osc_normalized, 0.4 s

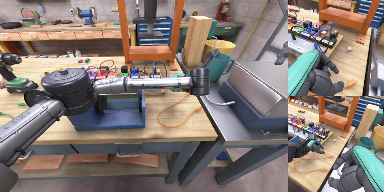R 433 -302 283, -14 46 -88, 96 29 0, 10, tips 15 29 124, 15 64 126, 6 44 75, -10 40 66, -21 39 60. L 587 -122 91, 49 -45 -75, -66 -75 2, 10, tips 15 -29 124, 15 -65 126, 7 -43 74, -10 -40 66, -22 -39 59. Base. Head 7 34. Camera 141 10 406, 74 10 -66, 12 -99 -1

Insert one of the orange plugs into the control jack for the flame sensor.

[0.000, 0.000, 0.000, 0.000, 0.000, 0.000, 0.78, 0.000, 0.000, 0.000, 0.000, 0.000, 0.000, 0.000, 0.000, 0.000, 0.000, 0.000, 0.000, 0.000, 0.000, 0.000, 0.027, -0.021, -0.137, 0.058, 0.057, 0.145, 0.78, 0.000, 0.000, 0.000, 0.000, 0.000, 0.000, 0.000, 0.000, 0.000, 0.000, 0.000, 0.000, 0.000, 0.000, 0.000, 0.000, 0.000, 0.000, 0.000, 0.000]
